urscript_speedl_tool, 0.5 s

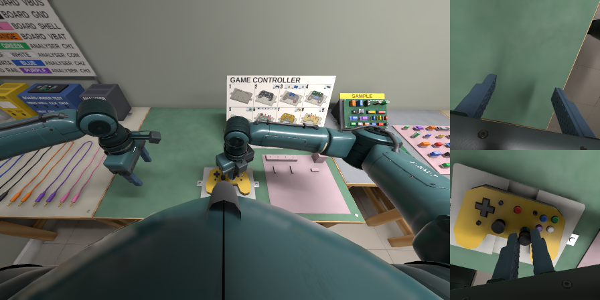R 31 471 265, 0 100 0, 87 0 49, 16. L -258 408 243, 0 100 0, -1 0 -100, 74. Base. Head 0 52. Camera 536, 0 78 62, 100 0 0

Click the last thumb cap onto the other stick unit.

speedl(in_tool([0.000, 0.000, 0.016, 0.00, 0.00, 0.00]), a=5) # right
rq_move(233) # right
speedl(in_tool([0.000, 0.000, 0.000, 0.00, 0.00, 0.00]), a=5) # left
rq_move(83) # left
set_base([0.000, 0.000, 0.000])
set_head([0.00, 0.00])
